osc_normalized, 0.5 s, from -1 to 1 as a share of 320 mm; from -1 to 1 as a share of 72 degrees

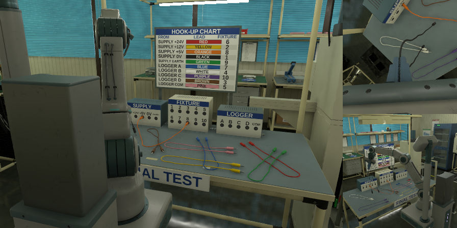R 606 290 353, 29 16 -94, -69 -65 -32, 2. Base. Camera -499 -311 466, 93 26 -28, 27 -96 0

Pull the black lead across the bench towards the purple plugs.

[-0.168, -0.144, -0.200, -0.088, 0.168, 0.008, 1.00, 0.000, 0.000, 0.000]
